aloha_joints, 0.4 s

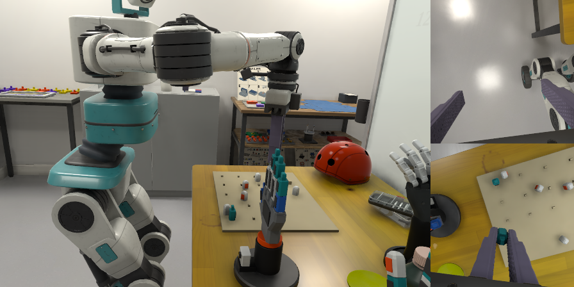R joints 93 55 -88 103 -87 94 72, 460 -273 188, 0 0 -100, 40 92 1, 17. L joints 107 101 -73 139 -65 114 -138, 220 380 275, 0 0 -100, 0 -100 0, 128. Torso joints 326. Base. Camera 265 -973 432, 7 95 -29, 100 -5 5
[1.871, 1.771, -1.278, 2.424, -1.143, 1.991, -2.405, 1.00, 1.626, 0.958, -1.528, 1.794, -1.520, 1.645, 1.252, 0.13, 0.326, 0.000, 0.000, 0.000]

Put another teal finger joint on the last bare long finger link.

[1.865, 1.777, -1.286, 2.429, -1.153, 1.982, -2.409, 1.00, 1.700, 1.075, -1.488, 1.791, -1.464, 1.751, 0.531, 0.00, 0.329, 0.000, 0.000, 0.000]
